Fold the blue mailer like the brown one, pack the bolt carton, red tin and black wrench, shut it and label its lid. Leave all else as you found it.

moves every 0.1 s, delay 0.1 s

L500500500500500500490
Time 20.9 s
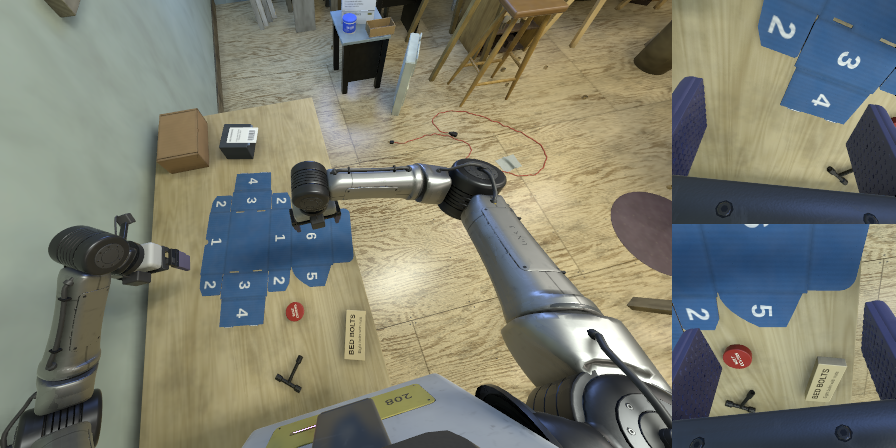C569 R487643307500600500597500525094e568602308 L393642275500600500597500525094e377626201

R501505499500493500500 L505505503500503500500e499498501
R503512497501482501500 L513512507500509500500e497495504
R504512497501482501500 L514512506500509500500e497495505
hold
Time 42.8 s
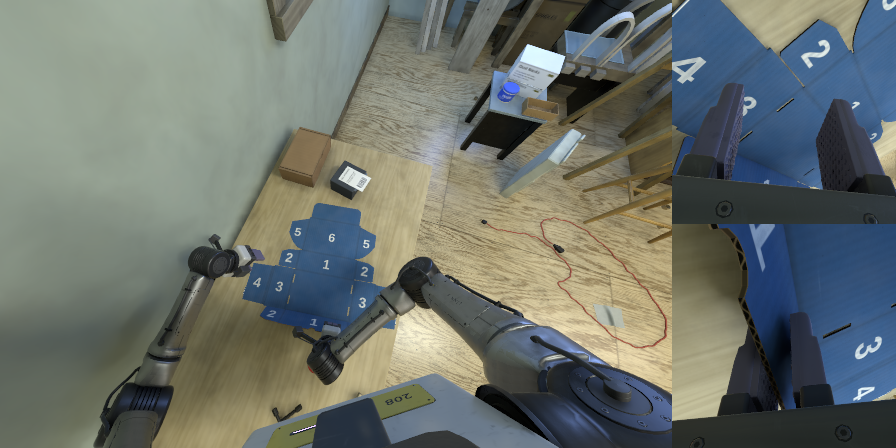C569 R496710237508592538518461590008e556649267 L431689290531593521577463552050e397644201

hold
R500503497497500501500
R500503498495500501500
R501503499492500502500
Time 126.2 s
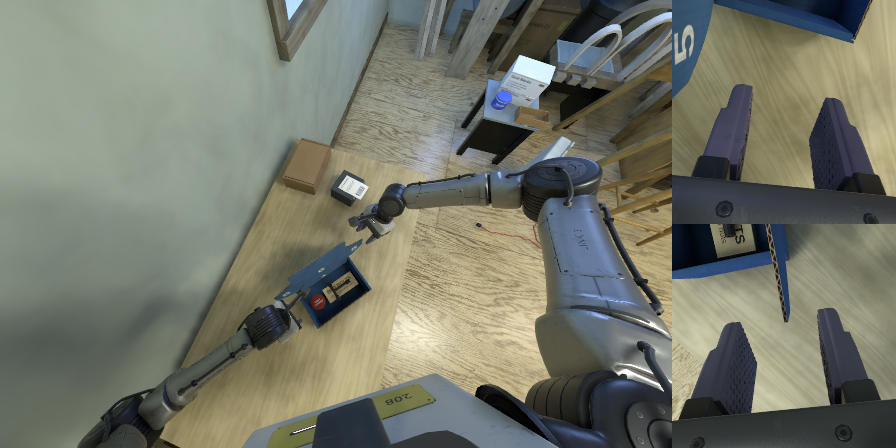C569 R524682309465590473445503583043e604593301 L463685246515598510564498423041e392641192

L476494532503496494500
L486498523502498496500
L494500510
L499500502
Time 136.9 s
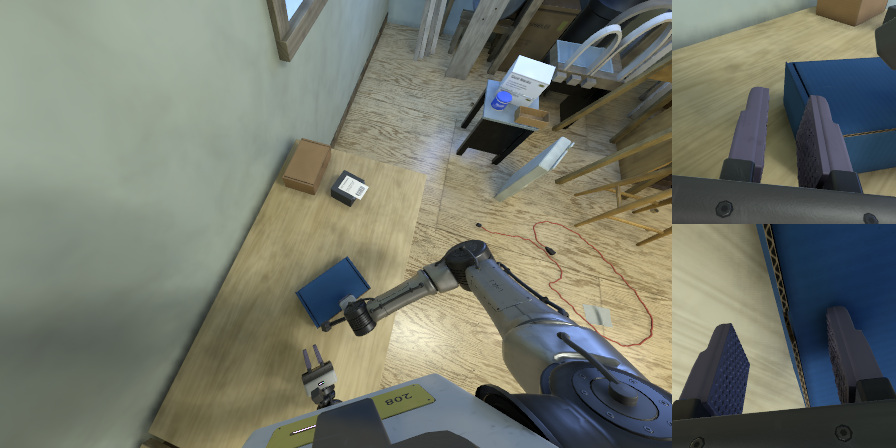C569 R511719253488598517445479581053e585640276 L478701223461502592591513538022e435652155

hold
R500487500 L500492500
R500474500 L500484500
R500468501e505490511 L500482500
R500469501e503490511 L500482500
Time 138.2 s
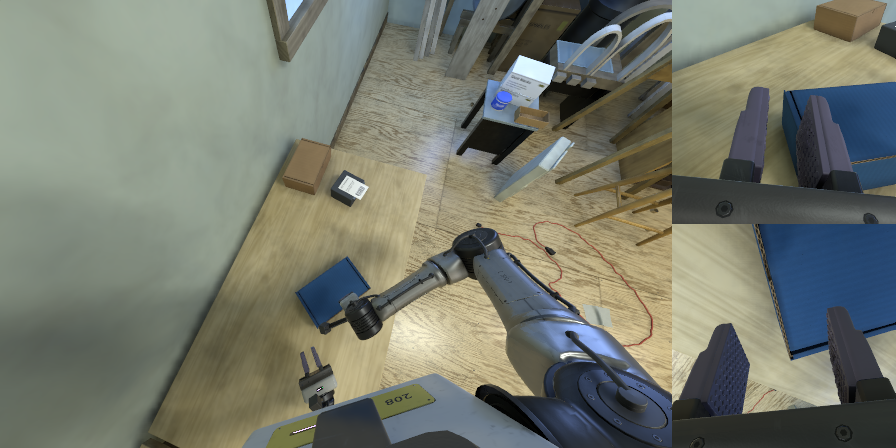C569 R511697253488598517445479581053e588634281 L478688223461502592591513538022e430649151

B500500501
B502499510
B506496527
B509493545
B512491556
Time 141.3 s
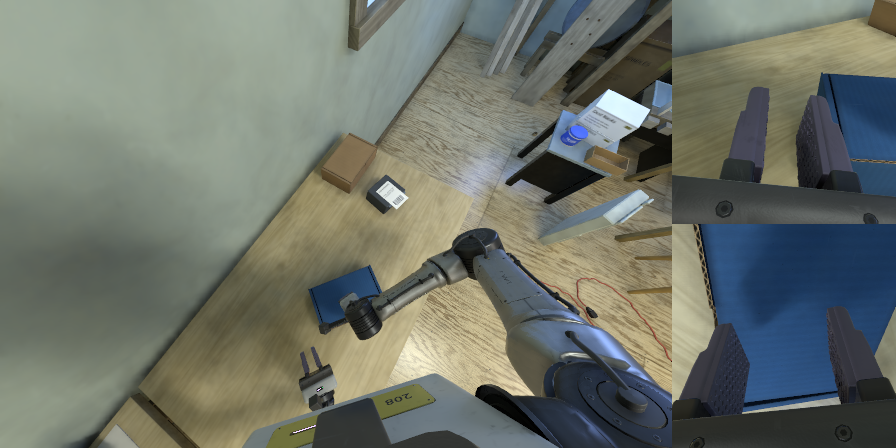C569 R511697253489598517445479581053e588635281 L478688223461502592591513538022e430649151

R493501504495505501500e501503496
R491502506494507501500e502505494
R488502507493509502500e501506493
R486501508491510503500e501506492
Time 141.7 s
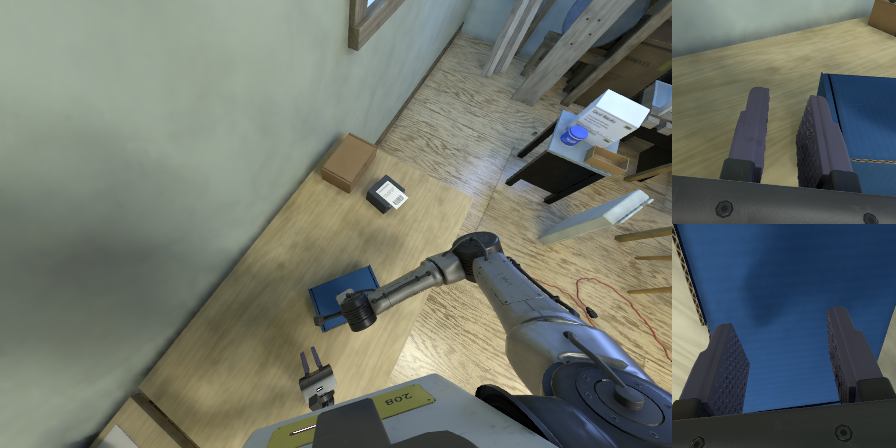C569 R507698255488599511453485587053e587636280 L478688223461502592591513538022e430649151

R485501510490512504500e502507491
R484500513488514504500e502508490
R483499515487516505500e502508489
R483498518486517506500e503508487
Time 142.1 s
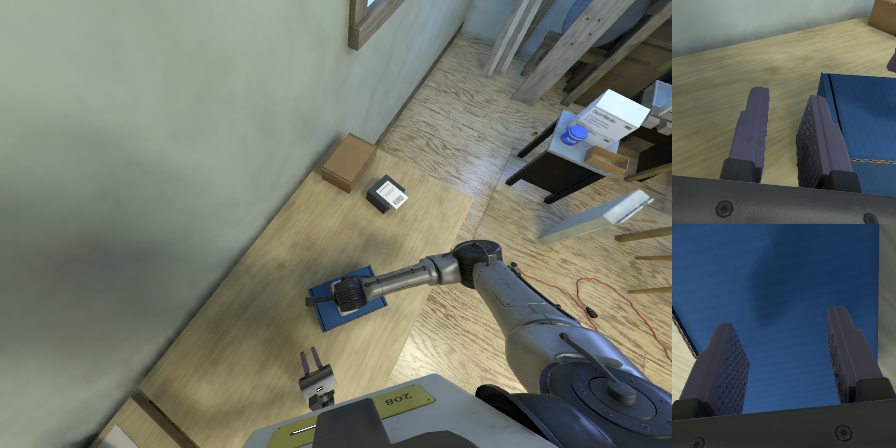C569 R501698260484599497471498596053e588639276 L478688223461502592591513538022e430649151

R484497522484519508500e503508486
R485496526483521509500e504509485
R487495529483523510500e504509484
R490493533483524511500e505509484
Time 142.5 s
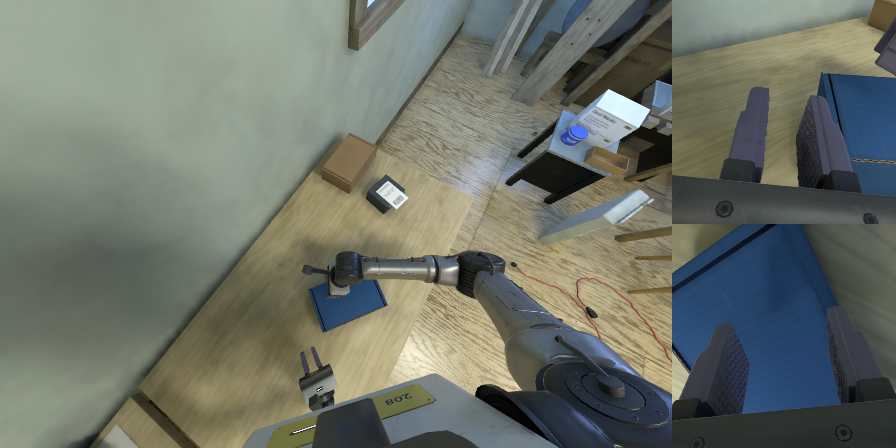C569 R494696270469593481500520598053e589643270 L478688223461502592591513538022e430649151

R494492538483526512500e506508483
R499492542483527513500e506508482
R506492545483528515500e507508481
R513492549483530515500e508507480
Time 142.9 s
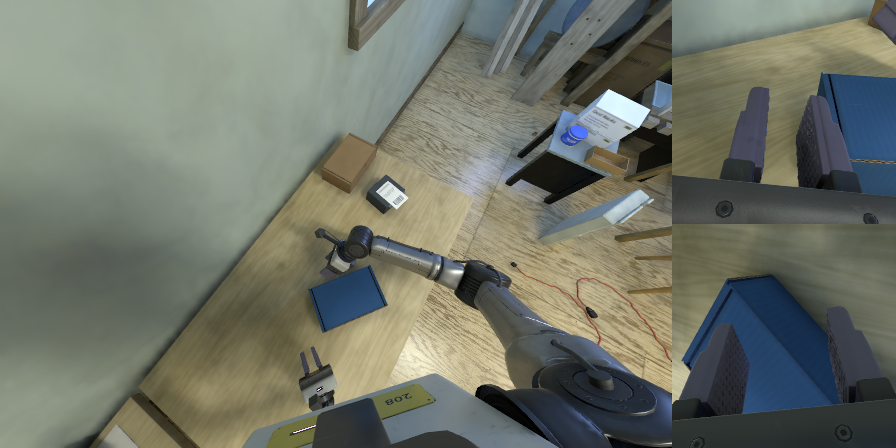C569 R492693287443579475529547583053e591646263 L478688223461502592591513538022e430649151

R521493551484531515500e507506480
R528494553485531516500e508506480
R537496552487531516500e508506480
R544497550488531515500e508505480
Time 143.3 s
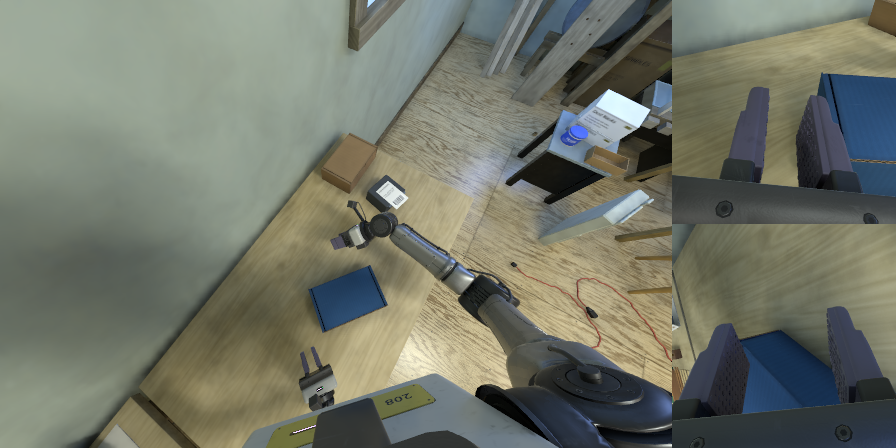C569 R503690309419558491546573550053e594649255 L478688223461502592591513538022e430649151

R551499547489531514500e508504480
R556500543490530513500e508503481
R561502538491529513500
R563503533493528512500
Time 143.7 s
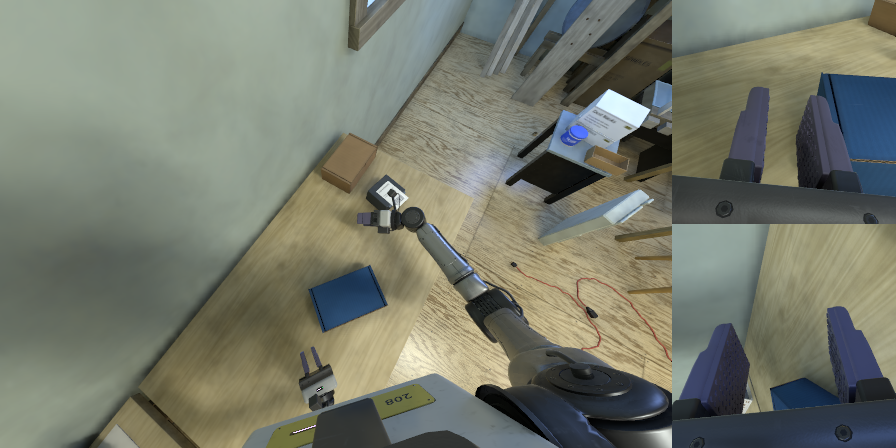C569 R526689329411540523544588516053e598651247 L478688223461502592591513538022e430649151

R563504527494527510500
R561504521495524509500
R558505515495522508500
R552504511496519507500
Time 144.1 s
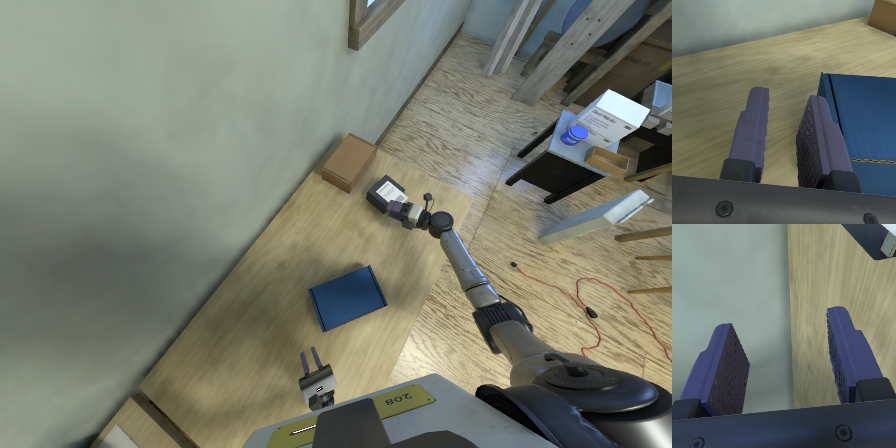C569 R553691340420530552531595492053e601651239 L478688223461502592591513538022e430649151

R545504507497516506500e506499490
R538503505498513505500e505499492
R530502503499510503500e503500493
R520502501499507502500e502500495
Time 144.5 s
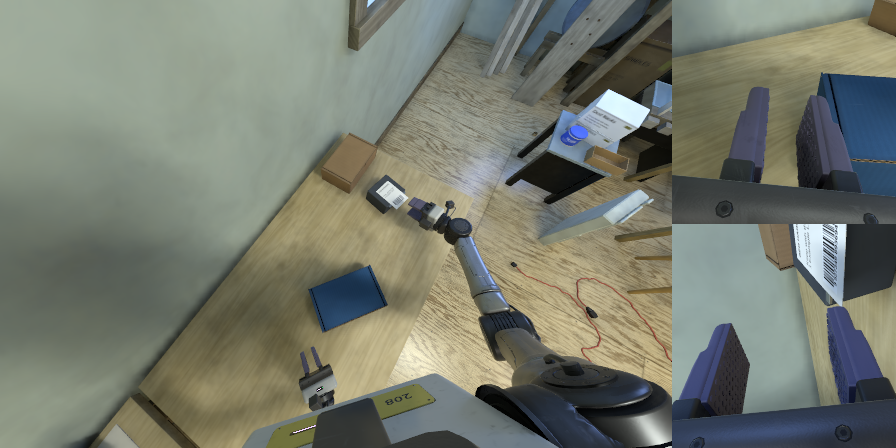C569 R572693342432527568520596482053e603651235 L478688223461502592591513538022e430649151

R509501500500504501500
R503500500
hold
hold
R498506501499500500492
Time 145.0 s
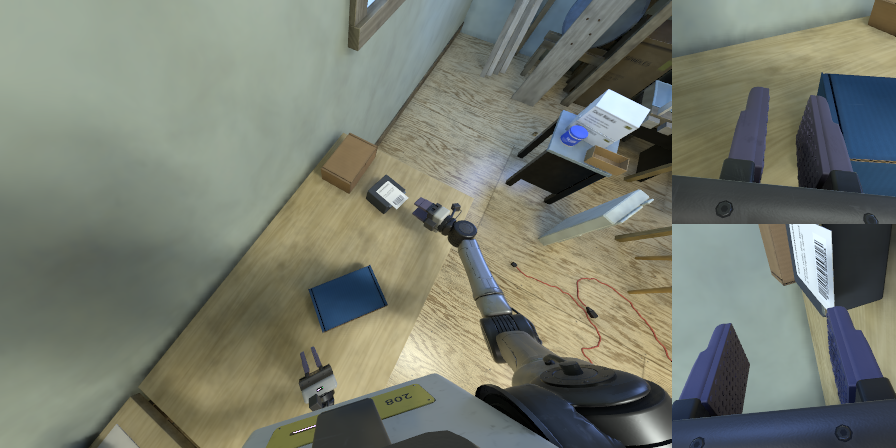C569 R576693342435526571518597481053e603651233 L478688223461502592591513538022e430649151

R496513503499500500478
R493521507
R489524511500500501474
R483522517
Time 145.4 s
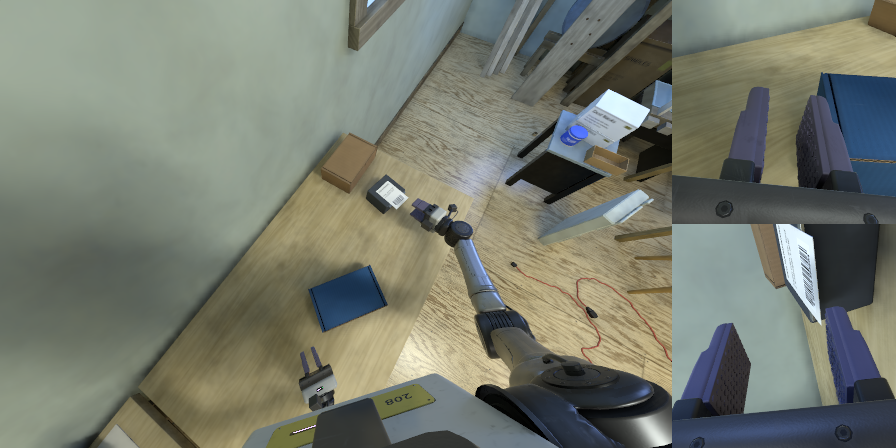C569 R575698344435526571518596481047e599652237 L478688223461502592591513538022e430649151

R479517522500500500484
R481509521
R486504516
R493502508
